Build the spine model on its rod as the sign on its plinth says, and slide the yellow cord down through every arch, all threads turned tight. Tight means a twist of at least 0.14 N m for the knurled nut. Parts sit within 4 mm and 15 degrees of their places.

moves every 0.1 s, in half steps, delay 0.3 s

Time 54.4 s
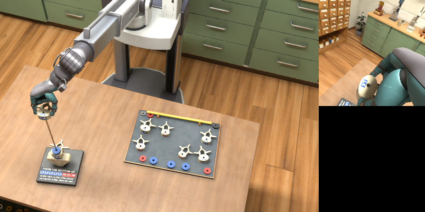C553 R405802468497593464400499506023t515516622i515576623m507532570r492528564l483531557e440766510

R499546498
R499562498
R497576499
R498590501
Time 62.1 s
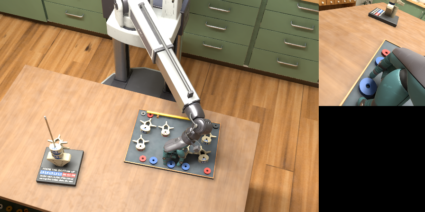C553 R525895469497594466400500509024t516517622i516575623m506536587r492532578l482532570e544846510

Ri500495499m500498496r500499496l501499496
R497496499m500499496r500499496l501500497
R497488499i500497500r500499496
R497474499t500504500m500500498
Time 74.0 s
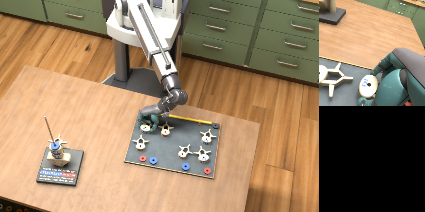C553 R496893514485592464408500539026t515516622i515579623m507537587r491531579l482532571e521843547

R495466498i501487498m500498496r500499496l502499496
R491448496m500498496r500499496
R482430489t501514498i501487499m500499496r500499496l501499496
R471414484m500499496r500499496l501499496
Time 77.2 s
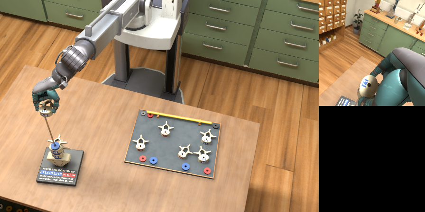C553 R406798468497593464400500510022t515518622i515576623m507533570r492528564l483531556e441762509

hold
hold
R500506500499496503500
R502510499500492504500
R502512499499494503500
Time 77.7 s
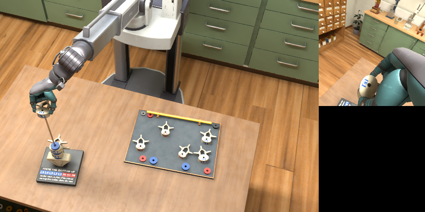C553 R405799468496593464400500510022t515518622i515576623m507533570r492528564l483531556e440763509

R499510498
R498512501
R498512501
R498512501
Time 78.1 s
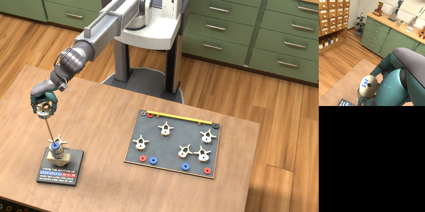C553 R405800467496593464400498506022t515518622i515576623m507533570r492528564l483531556e440765510

R497516499
R497526499
R497538499
R500556500
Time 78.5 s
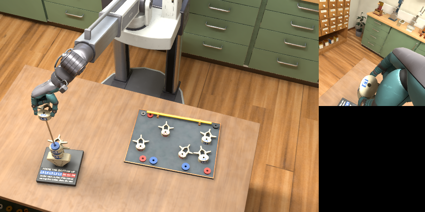C553 R405803468496593463400498506022t515518622i515576623m507533570r492528564l483531556e440767510

R500572500
R497586499500498500500
R497598499
R498604501
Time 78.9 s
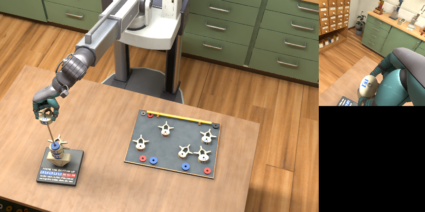C553 R405811467496593463400498506022t515518622i515576623m507533570r492528564l483531556e440774511

R500602500
R498592501
R498582501t500513497i502486498r500501498l501500501
R498566501
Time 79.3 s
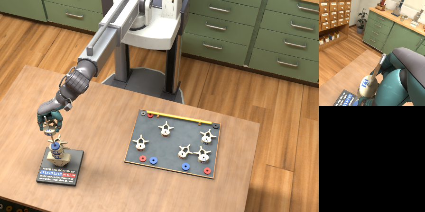C553 R405831467496593463400498506022t515518622i515576623m507533570r492528564l483531556e440791511

R499550498
R497530499
R498516501
R498506501
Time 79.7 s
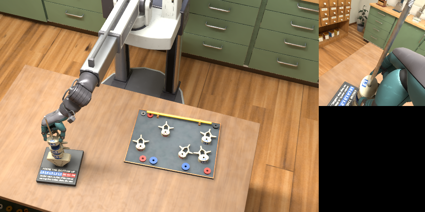C553 R405848467496593463400498506022t515517622i515576623m507533570r492528564l483531556e441807512

hold
hold
Rt500507499i500493500r500500499
Rt500501500i500501500r500500501l499500500
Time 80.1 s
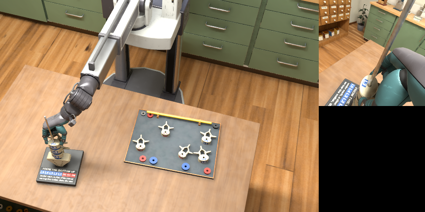C553 R405853467496593463400498506022t515517622i516576623m507533570r493529564l483531556e441810512

Rt500499500r499500500l500500499
Rr500500499l501500500
Rt500499500i501500500r500500499l501500500
Rt500499500i500501500
Rt500495500i500505500m500500501r500500501l500500501
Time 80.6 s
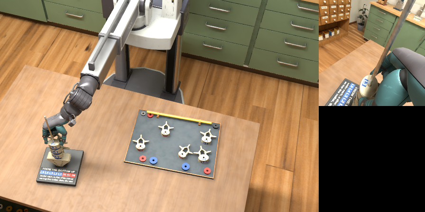C553 R405853467496593463400498506024t515516622i515578623m507533570r492528564l483531556e440810512

Ri499505500m500501508r500500505l500500506
Rm500502509r499501509l499500510
Rt500499500m500502509r499501507l499500507
Rm499503508r499501504l499501508
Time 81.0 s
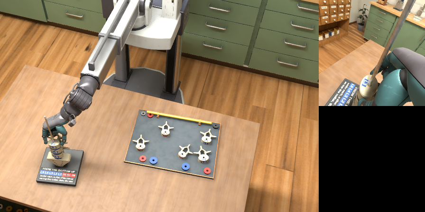C553 R405853467496593463400498506028t515514622i516581623m507533570r493528564l483531556e440810512

R500498500m499502507r500501503l500501506
R500496500m500501503r500501503l500501506
R500490500m500501503r500501503
R499482507r499501503
